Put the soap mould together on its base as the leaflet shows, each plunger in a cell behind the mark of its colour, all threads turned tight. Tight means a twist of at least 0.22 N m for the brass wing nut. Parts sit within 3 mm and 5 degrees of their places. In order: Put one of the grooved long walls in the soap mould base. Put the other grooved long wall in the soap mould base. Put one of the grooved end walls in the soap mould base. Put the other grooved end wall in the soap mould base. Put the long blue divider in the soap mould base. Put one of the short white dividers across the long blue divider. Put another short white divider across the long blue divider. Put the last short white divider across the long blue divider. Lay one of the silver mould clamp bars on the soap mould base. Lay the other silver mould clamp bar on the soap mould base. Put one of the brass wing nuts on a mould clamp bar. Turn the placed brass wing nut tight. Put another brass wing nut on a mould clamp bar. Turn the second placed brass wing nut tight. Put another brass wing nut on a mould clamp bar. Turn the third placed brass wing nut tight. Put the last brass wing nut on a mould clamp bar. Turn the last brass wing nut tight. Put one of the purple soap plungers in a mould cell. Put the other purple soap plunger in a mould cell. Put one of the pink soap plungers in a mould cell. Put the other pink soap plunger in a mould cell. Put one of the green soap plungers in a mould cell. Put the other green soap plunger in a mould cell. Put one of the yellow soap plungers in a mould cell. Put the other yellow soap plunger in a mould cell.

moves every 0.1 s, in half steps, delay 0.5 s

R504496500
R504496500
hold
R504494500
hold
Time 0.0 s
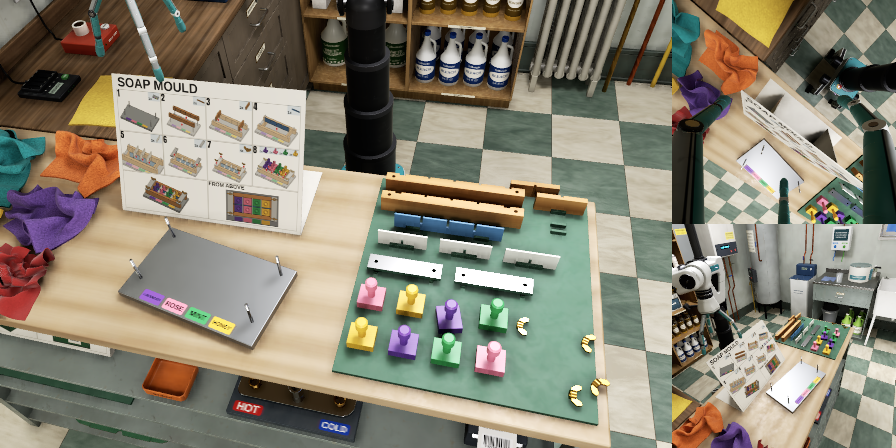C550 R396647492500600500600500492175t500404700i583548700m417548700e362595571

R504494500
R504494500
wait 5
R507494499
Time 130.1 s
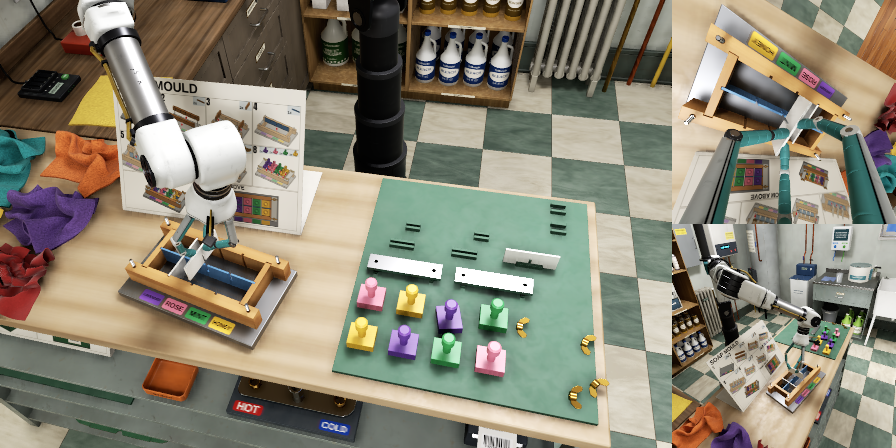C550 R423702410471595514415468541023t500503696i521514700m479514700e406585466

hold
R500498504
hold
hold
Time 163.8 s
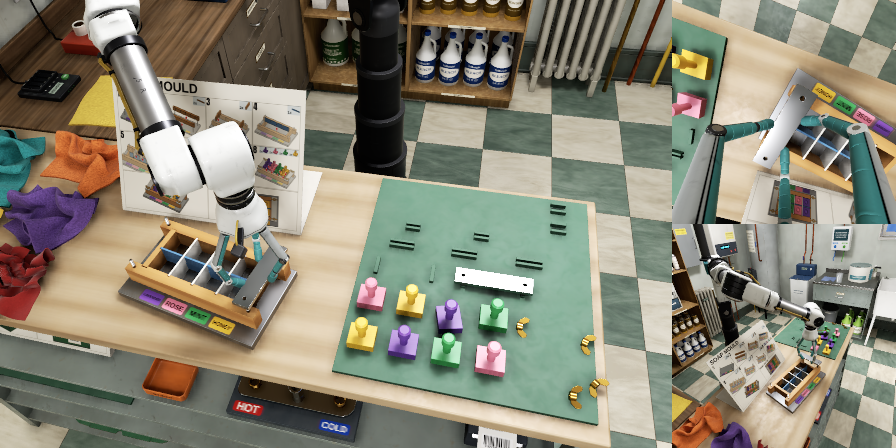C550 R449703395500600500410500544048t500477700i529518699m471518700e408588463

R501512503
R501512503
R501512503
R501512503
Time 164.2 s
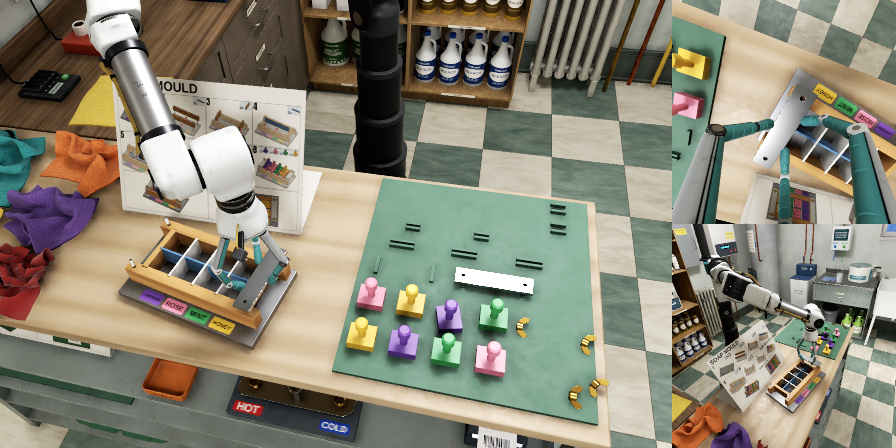C550 R449705395500600500410500543048t500477700i529518699m471518700e409589463

R500512504
R500512504
R500512504
R501510503
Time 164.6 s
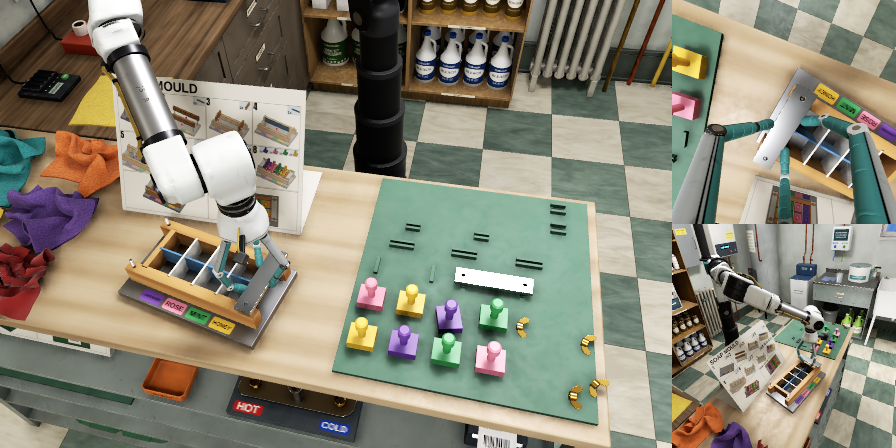C550 R449707395500600500410500543048t500477700i529518699m471518700e409590463

R501496503
hold
hold
hold
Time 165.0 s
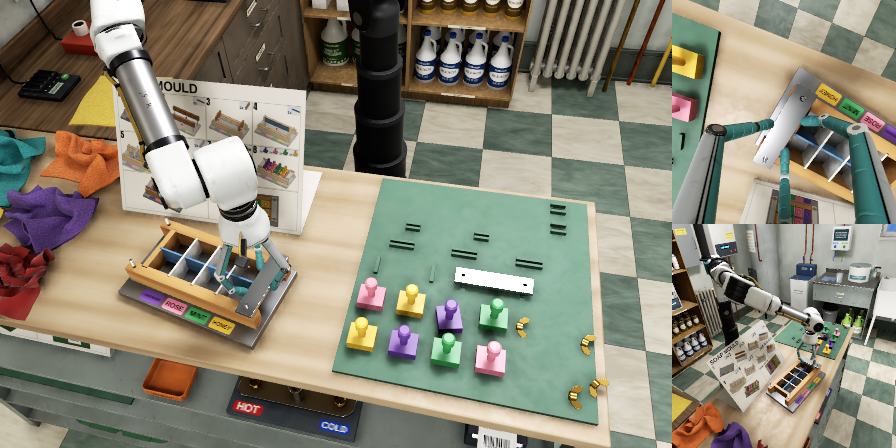C550 R449710395500600500410500543048t500477700i529518699m471518700e409592462

hold
hold
R502496505
hold
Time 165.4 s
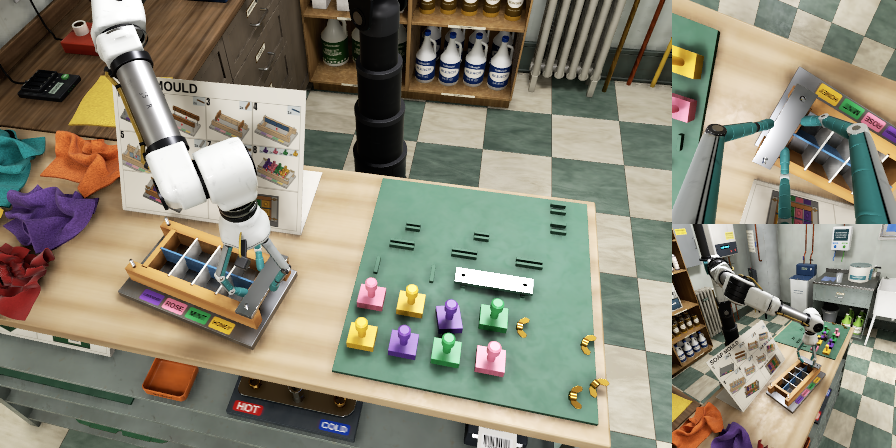C550 R449710395500600500410500543048t500477700i529518699m471518700e409592462

R499498506
hold
R498496504
R497496501
R500496500
R501496498
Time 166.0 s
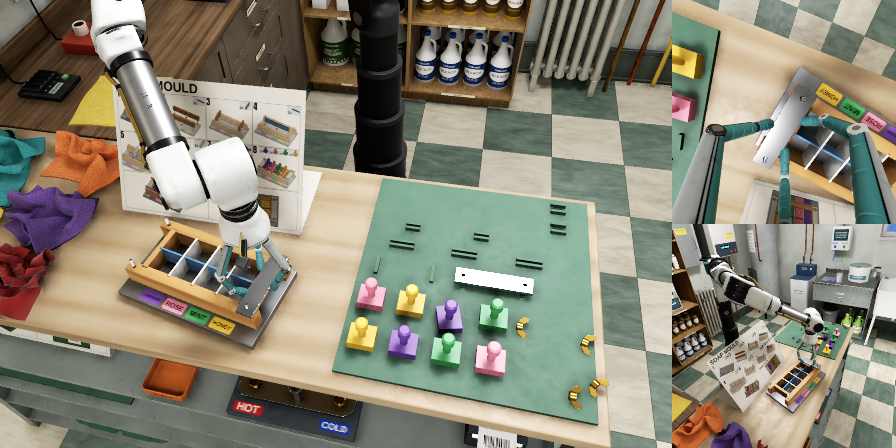C550 R449710395500600500410500543048t500477700i529518699m471518700e409592462

R503496499
R504496500
R506496502500500500500
R505496504
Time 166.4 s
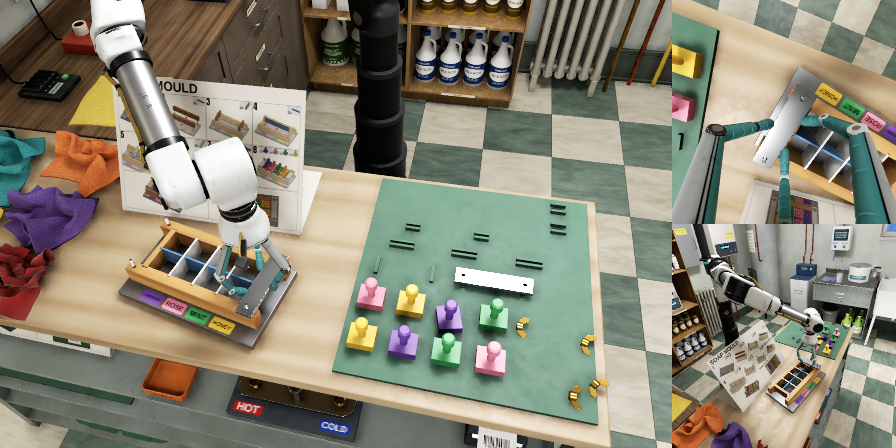C550 R449710395500600500410500543048t500476700i529518699m471518700e409591462

R502496505
hold
hold
R500496504
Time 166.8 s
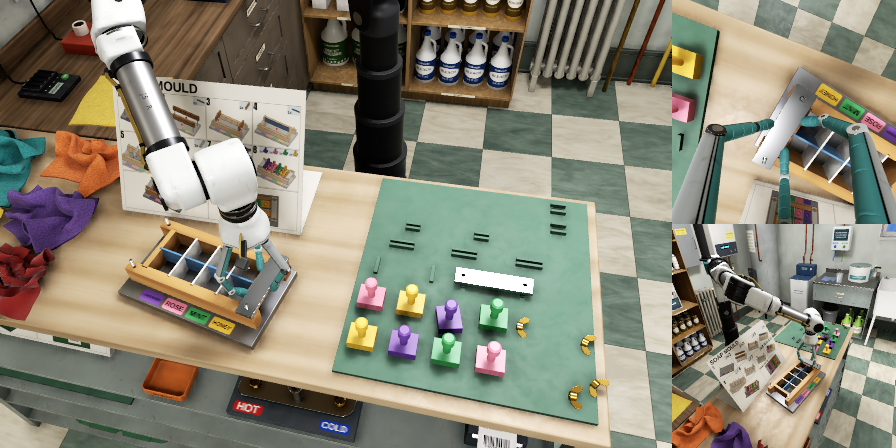C550 R449710395500600501410500543048t500476700i529518699m471518700e409592462

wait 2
R499498502
R499502502
R501504503
R501506503
R501496503t500505499i500498501
Rt500508498i500497501m502491499
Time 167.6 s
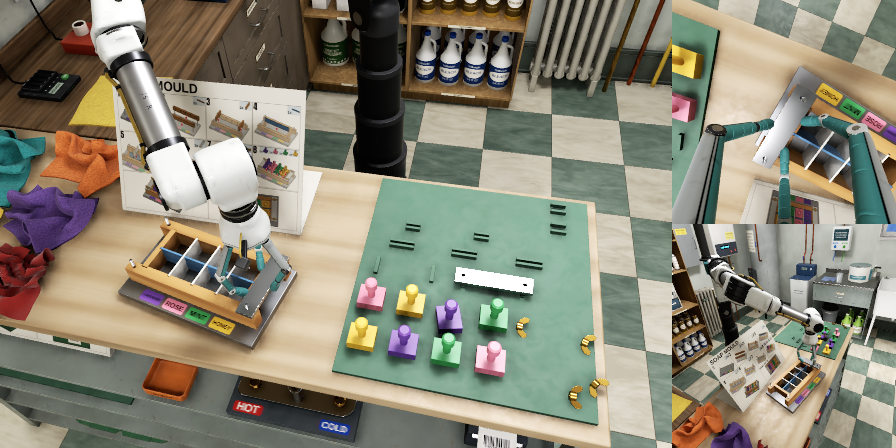C550 R449710395500600501410500543048t500476700i529518699m471518700e409592462

Rt500513497
Rt500514496m502492499
Rt500515496
Ri500496500
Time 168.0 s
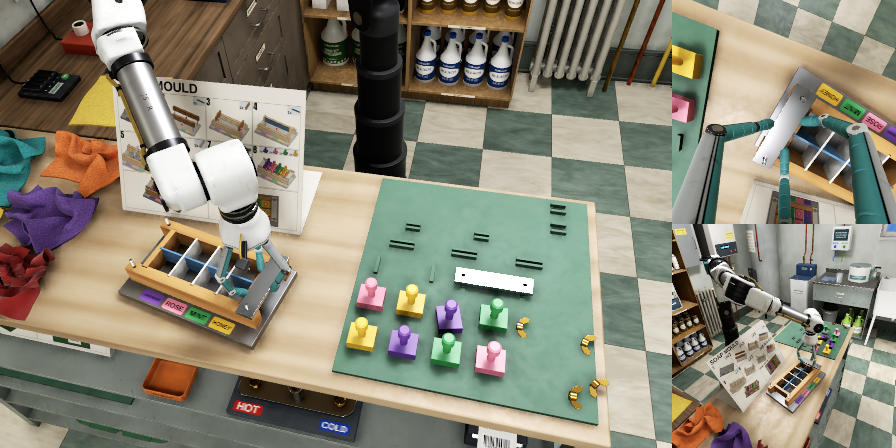C550 R449711395500600501410500543048t500476700i529518699m471518700e409592462

Rt500494499i507503500m493504500
Ri511505500m490506500
Rt500493499i512505500m489506500
R500498504t500490500i511505500m496502500
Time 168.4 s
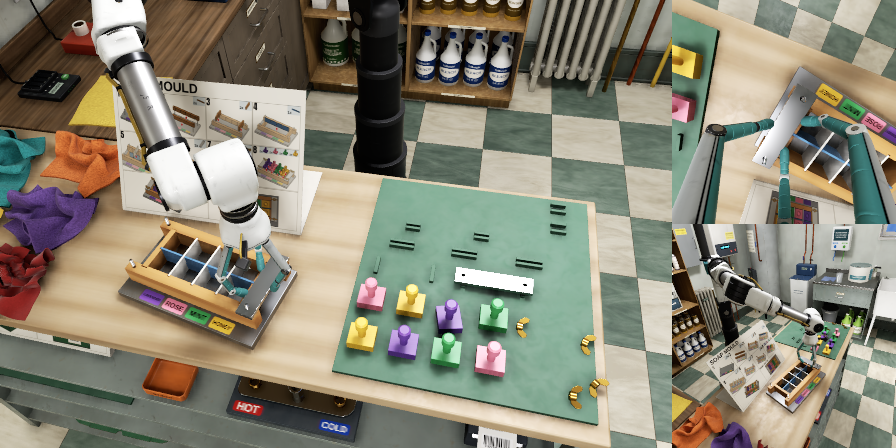C550 R449710395500600500410500543049t500476700i529519700m471518700e409592462

Rt500488501i505503501m502499500
Ri497499500m503497500
Rt500497500i491495499m503498500
Ri492495499
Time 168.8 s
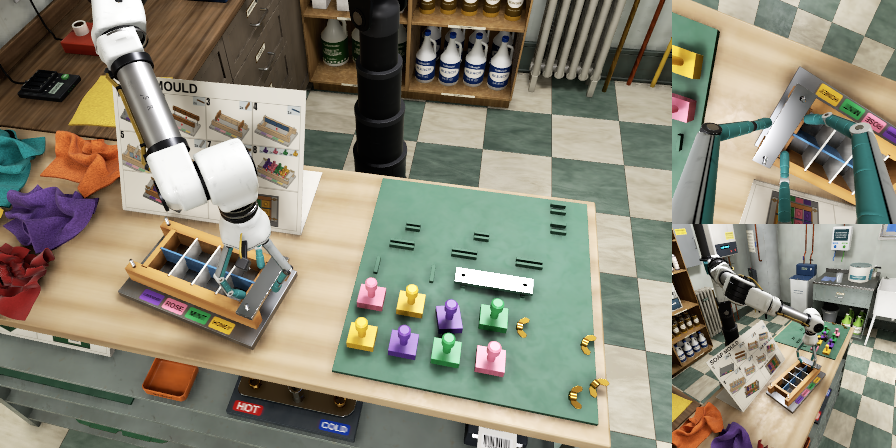C550 R449710395500600501410500543064t500471699i537523700m463523700e409592462

Ri497498500m501499500
Ri500499500
Ri501498500
hold
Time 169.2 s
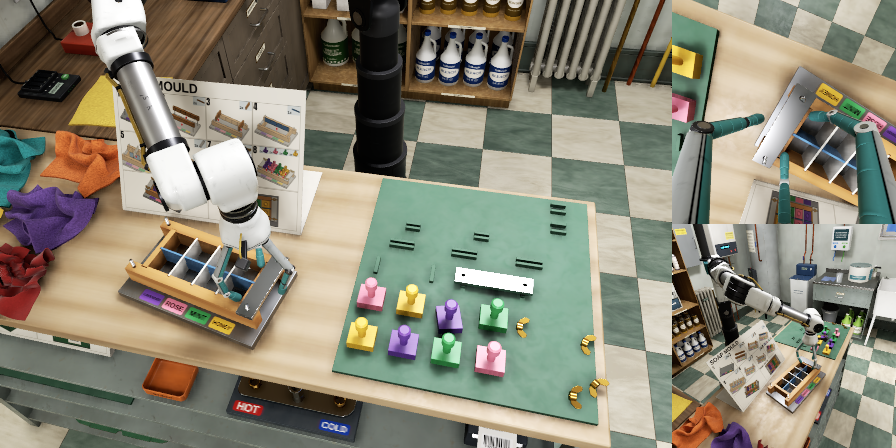C550 R449710395500600501410500543075t500459700i540525700m463522700e409592462

Ri502498500
hold
Ri502498500
R501496503
R501490503i500501500
R501482503i499503501
R505466504500502500500i499502500
R511452505500504500500i499500500
R529444504500512500500
R553444503500520500500t500501500i500499500
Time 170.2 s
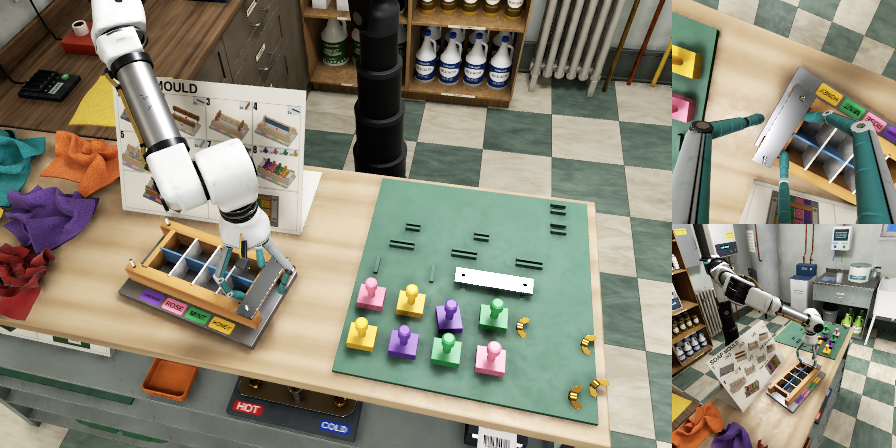C550 R449710395500600501410500543071t500459699i538520700m464521700e409592462

R588456508500532500500
R617468507500542500500m499500500
R642482509499550502500
R657490510499556502500
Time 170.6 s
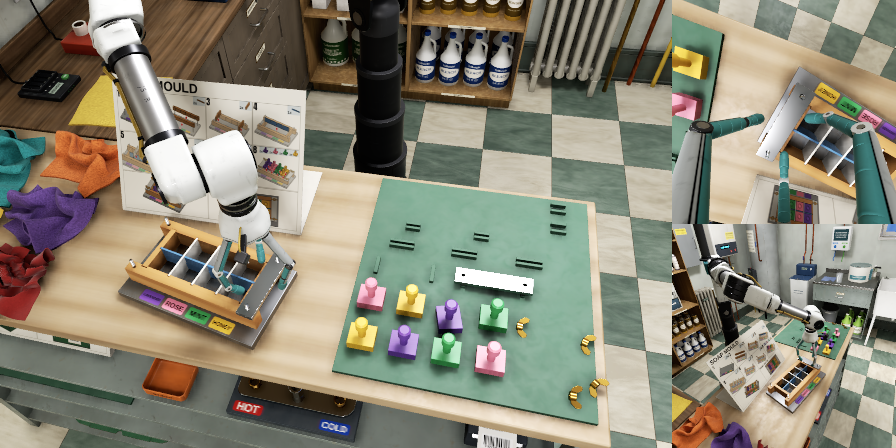C550 R450706395500600501410500544071t500459699i536522700m464521700e409590462

R665494511499560502500
R668494510500562500500
R670494511500562500500
R670494511500562500500
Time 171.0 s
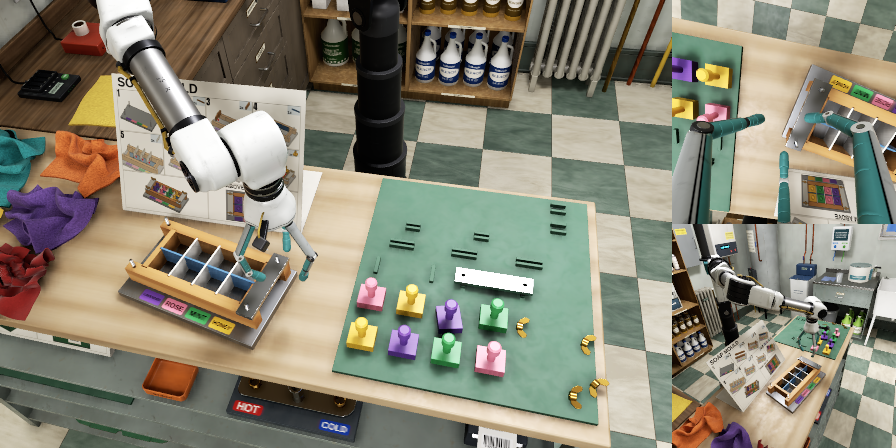C550 R463699396501600501419500559070t500460700i537521700m463521700e410592461

R670496511499562502500
R670496511497562501500
R670496511497562501500
R669496512497562501500
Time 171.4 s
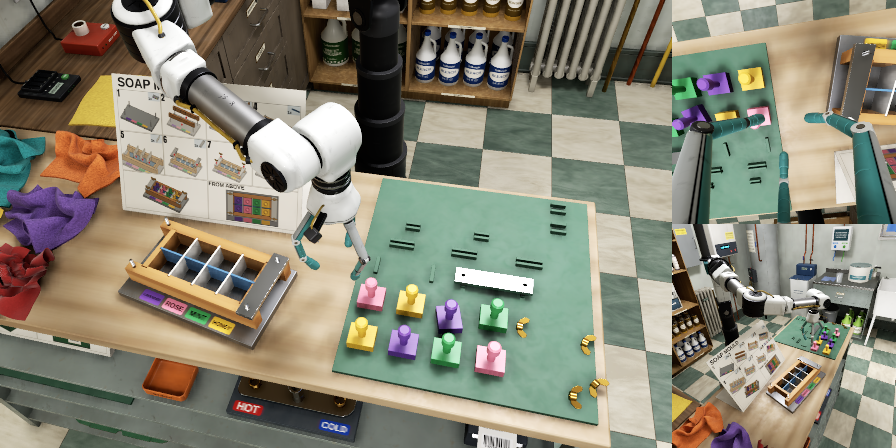C550 R489699397500600501443500582070t500460700i537521700m463521700e419610454

R667496512498562499500
R663500512498560499500
R646508511498552499500
R622520511498544499500
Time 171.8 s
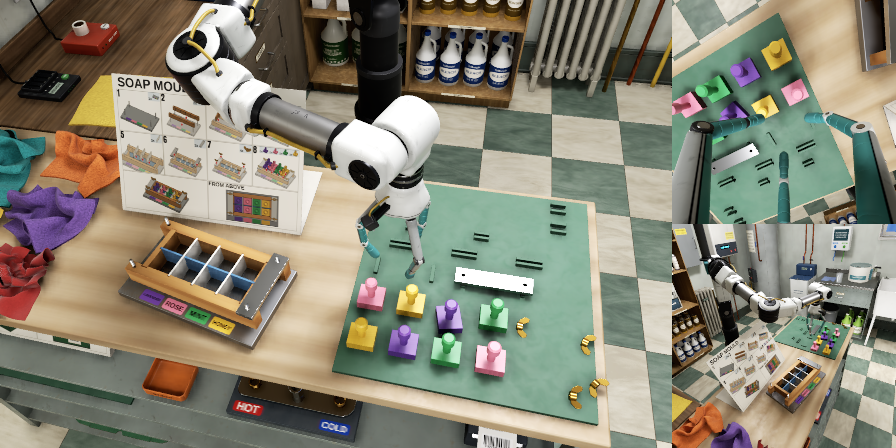C550 R516699397500600501473499596070t500460700i537521700m463521700e438625445

R590536509498532499500
R560550507498522499500
R533558505
R514556504
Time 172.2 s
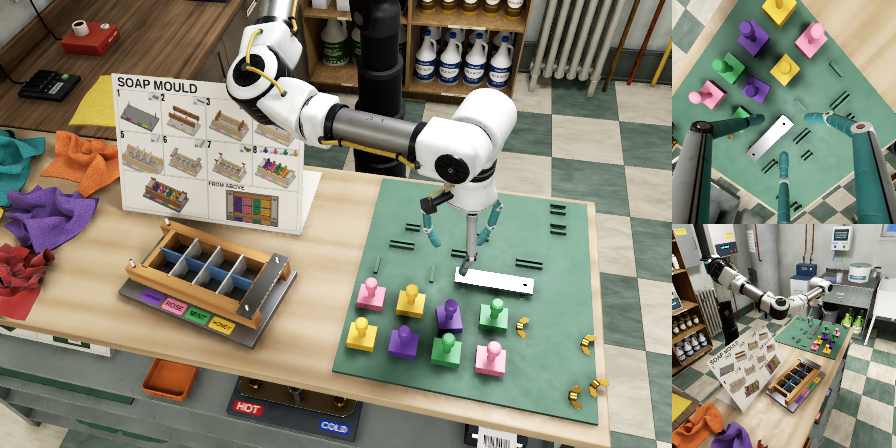C550 R542699398500600500507500600070t500460700i537521700m463521700e461633440

R503544503500502500500
R501530503
R501516503
hold
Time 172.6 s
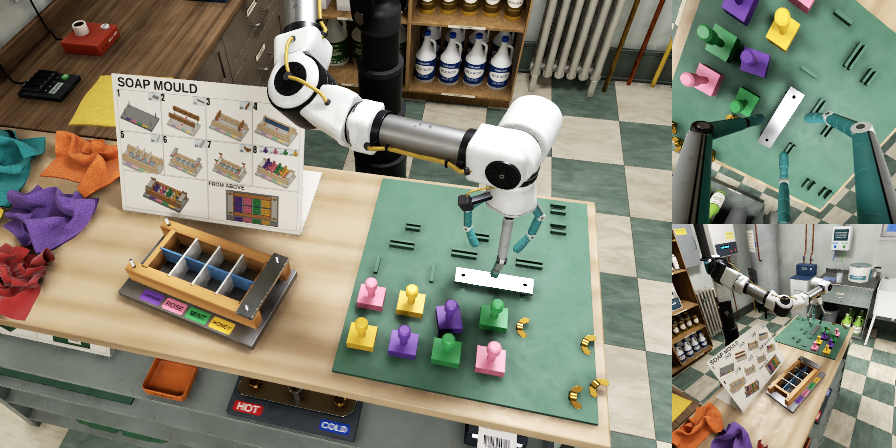C550 R557705399500600500524500597070t500460700i537521700m463521700e476637440

hold
hold
hold
R499502502
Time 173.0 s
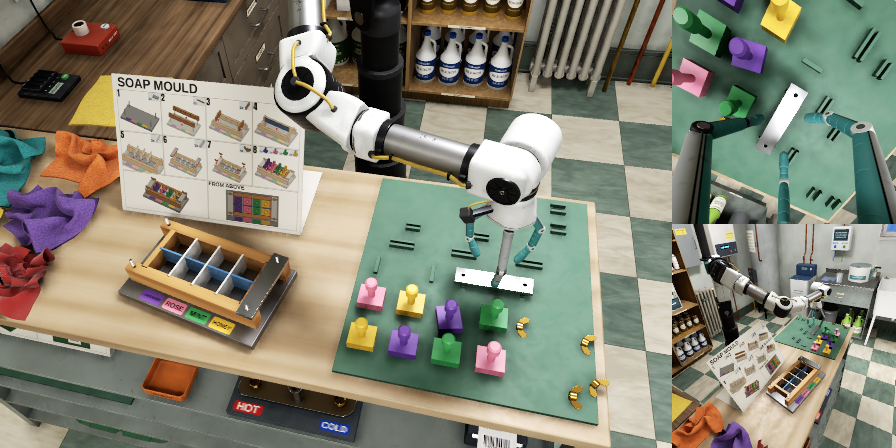C550 R558712399500600500526500597070t500460700i537521700m463521700e478640441

R499508502
R500520500
R502528501
R502534501
R501534503
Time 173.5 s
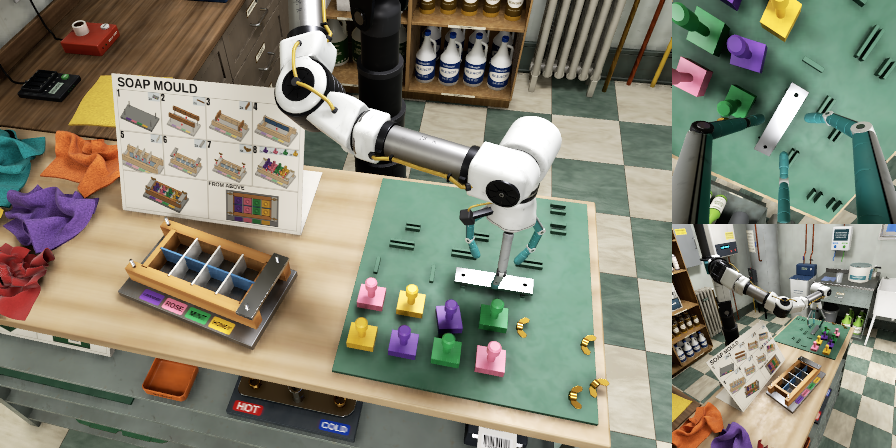C550 R558713399500600500526500597070t500460700i537521700m463521700e479640441

R499526502
R499518502
R499508502498500499500
hold
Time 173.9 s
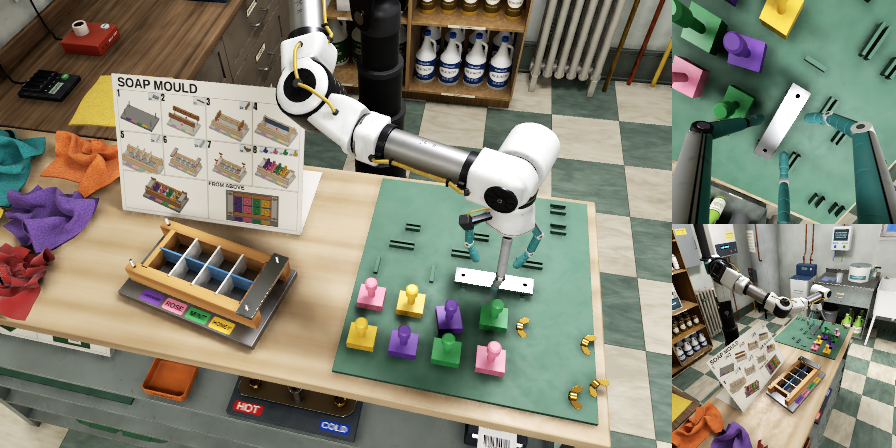C550 R558717399500600500526500597070t500460700i537521700m463521700e479641442

hold
hold
Rt500509501i492496500m508496500
hold
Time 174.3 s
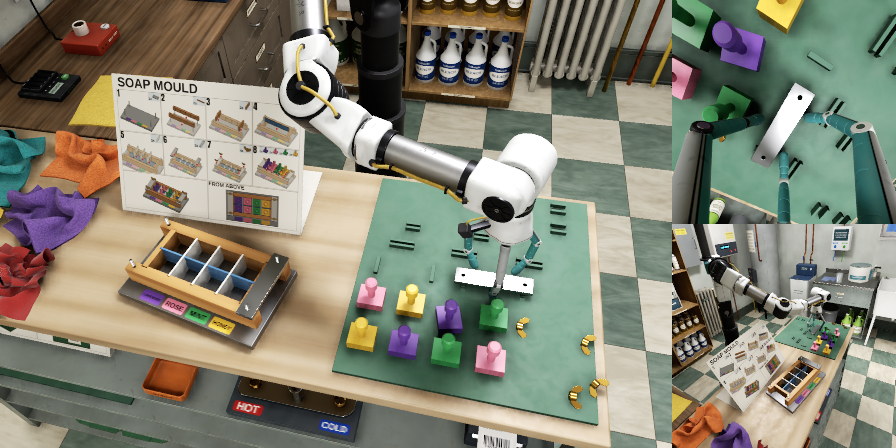C550 R558721399500600500526500597070t500460700i537521700m463521700e480643442

Rt500509500
Rt500510499
Rt500510499
Rt500510499
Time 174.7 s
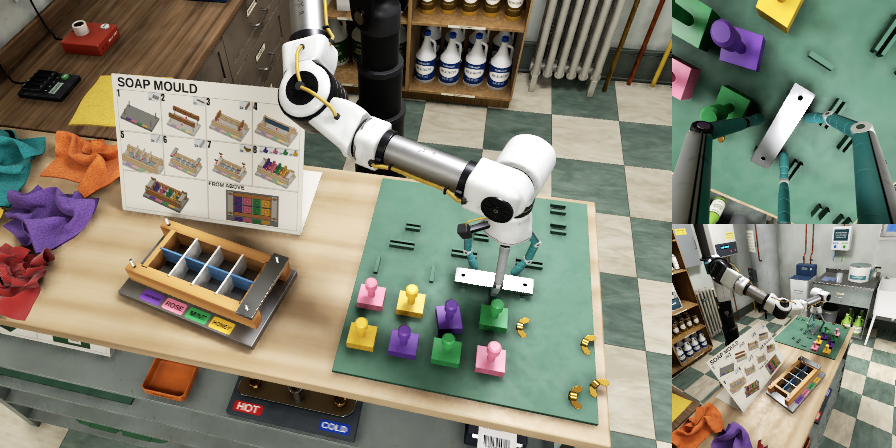C550 R558722399500600500526500597065t500463700i534520700m465520700e480643443

Rt500510499i500497499m501497499
Rt500511498i500495498m501495498
Rt500512497i500492498m501492498
Rt500514496i500489498m501489498
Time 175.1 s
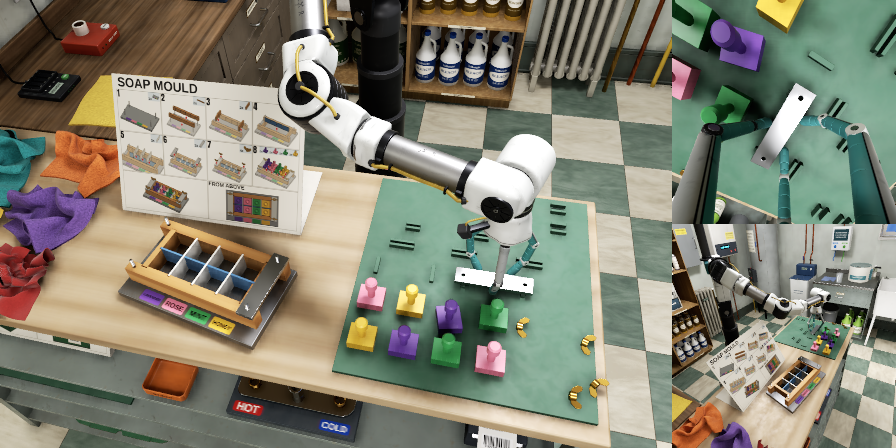C550 R558722399500600500526500597050t500474700i529518700m471518700e480643443

Ri499488500m502487499
Ri498487500
hold
hold
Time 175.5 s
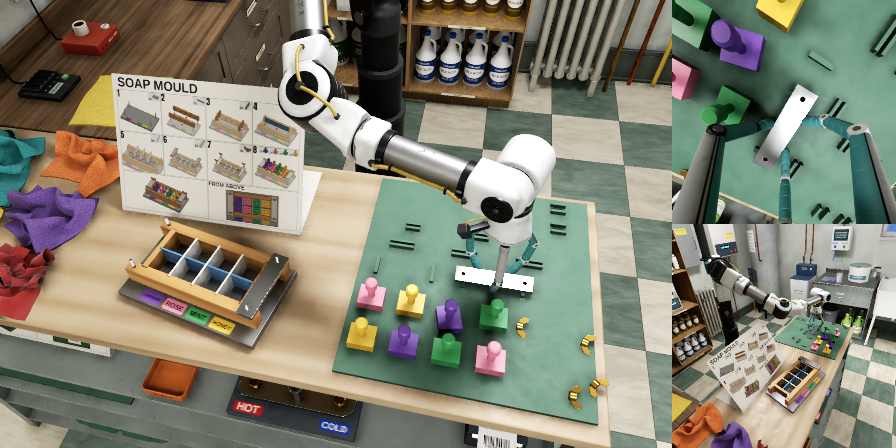C550 R558722399500600500526500597049t500477700i529519699m471519699e480643443

R501490503
R501482503
R501466503
R498450504
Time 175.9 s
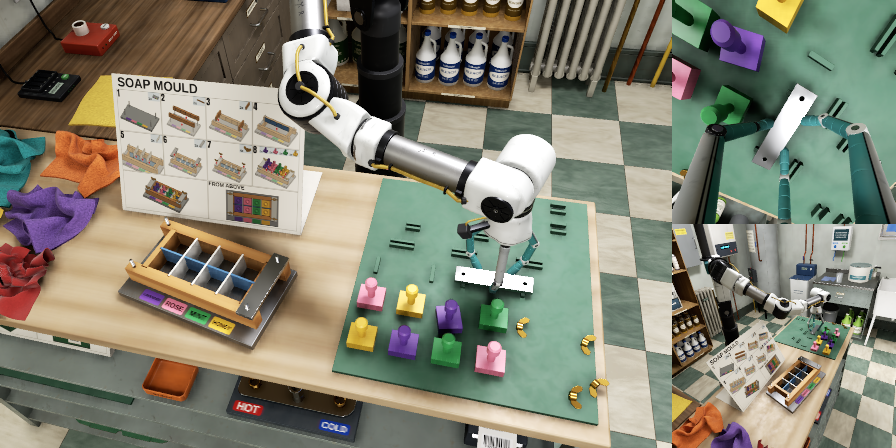C550 R558722399500600500526500597049t500476700i529517700m471517699e480643443

R498432504
R498420504
R487418505500504500500
R471422507500510500500
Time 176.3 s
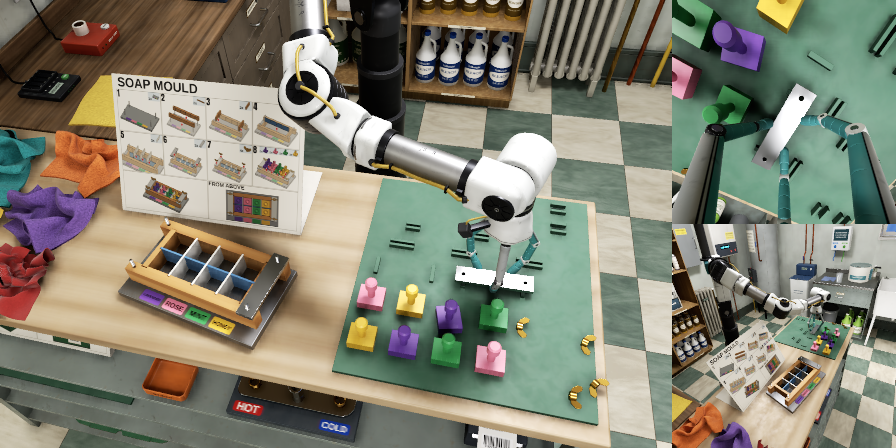C550 R558720399500600500526500597049t500475701i529517700m471517699e480643442

R441436511500518500500
R412452516502526501500
R382470521502536501500
R360482522502542501500
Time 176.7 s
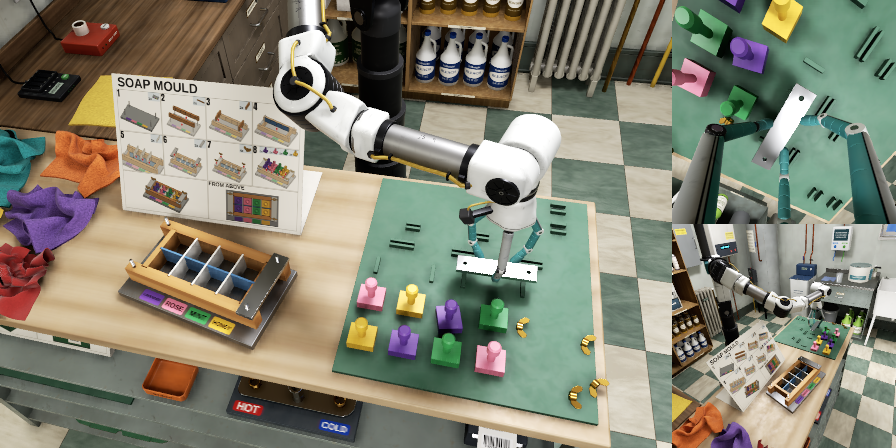C550 R558711399500600500526500597049t500475701i529517700m471517699e478640441

R344490524500548500500
R338494526500550500500
R336494527502550501500
R336496527502550501500
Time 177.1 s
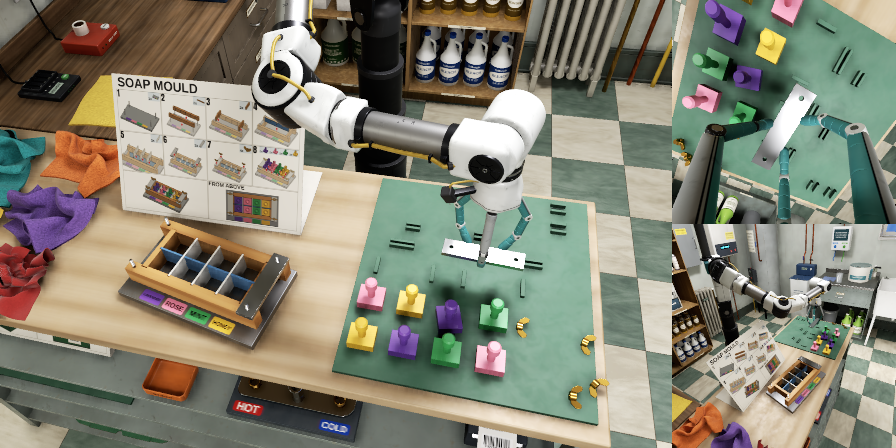C550 R548701400500600500535500594049t500475701i529517700m471517699e470636440

R336494527502550501500
R336494527502550501500
R336494527502550501500
R336494527500550500500
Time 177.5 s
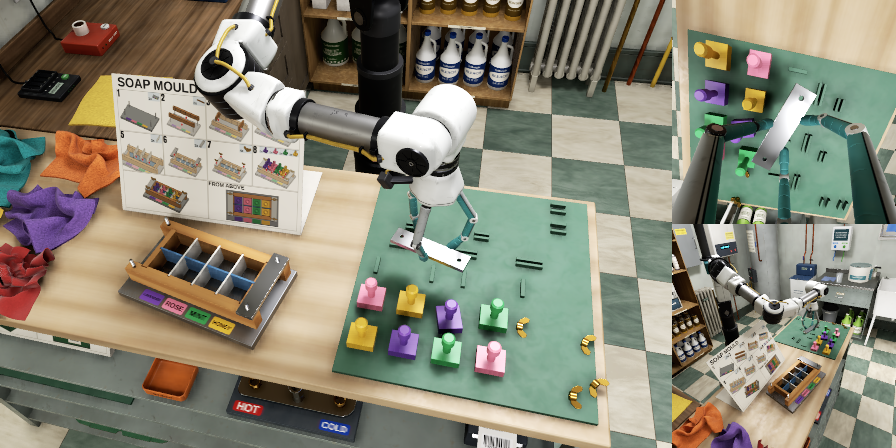C550 R524700403501600499558500581049t500475701i529517700m471517699e447633444

R336494527500550500500
R337494525500550500500e459304550
R337494525502550501500e476330551
R335494524500552500500e483362554
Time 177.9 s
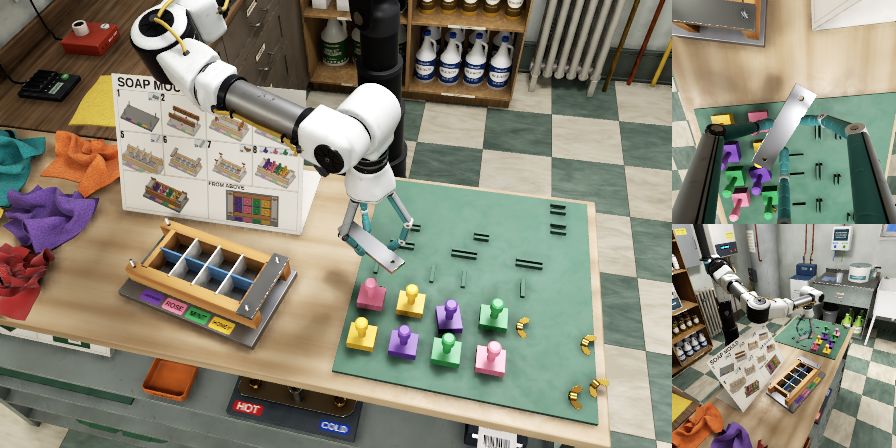C550 R497700407501600500578500562049t500475701i529517700m471517699e424619452

R332494525500552500500
R332494525500552500500
R332494525499550502500
R332496525499550502500
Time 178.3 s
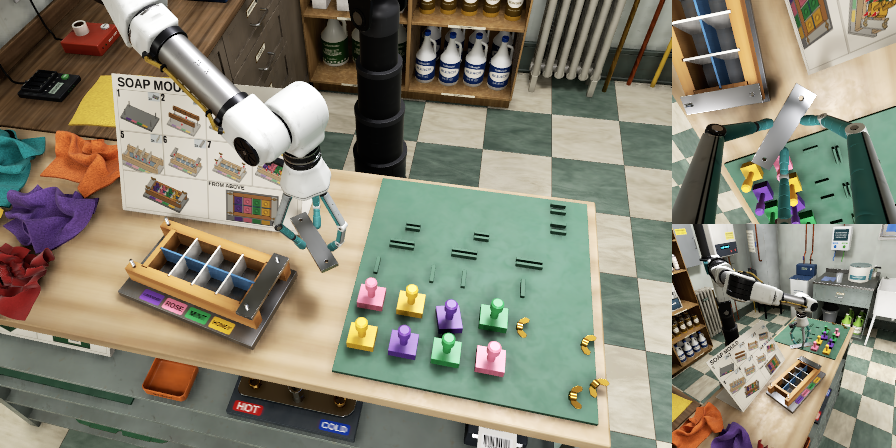C550 R471700411500600500592500539049t500475701i529517700m471517699e411589461

R332496525499550502500
R334496526500550500500
R336496527500550500500
R343498525500548500500e469512541
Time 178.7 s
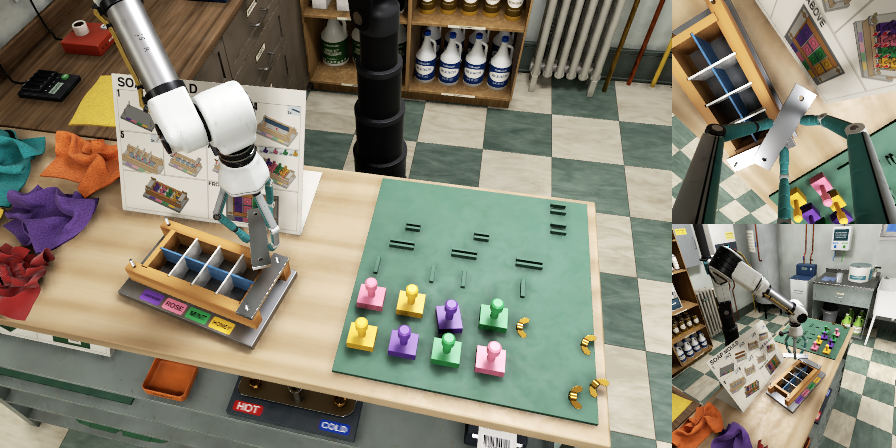C550 R445700415501600500599499511049t500475701i529517700m471517699e408568470

R361498523499542502500e472518534
R385502520499536502500
R419504515499526502500
R448506510499516502500
